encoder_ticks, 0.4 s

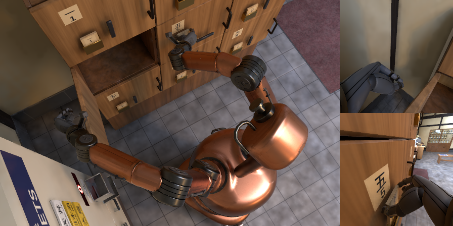R joints -35 45 -12 90 100 -65 -1, 612 -78 221, 76 -1 -66, -1 -100 0, 36, tips 13 6 105, 12 73 106, 5 37 53, -9 36 47. L joints 30 -5 -8 101 36 21 4, 458 487 374, 69 -37 -61, -47 -88 0, 0, tips 12 -35 104, 16 -44 106, 5 -37 58, -8 -35 51. Torso joints 24. Camera -31 324 1471, 27 -13 -95, -48 -88 -1
1646,2558,1915,3077,3186,1313,2041,36,13,6,105,12,73,106,5,37,53,-9,36,47,2390,1993,1957,3194,2458,2287,2093,0,12,-35,104,16,-44,106,5,-37,58,-8,-35,51,24

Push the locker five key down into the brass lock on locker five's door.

1649,2559,1919,3081,3194,1311,2031,21,13,26,103,14,54,104,5,37,54,-9,36,47,2390,1993,1957,3193,2458,2287,2093,0,12,-39,103,16,-41,105,5,-37,58,-8,-35,51,24
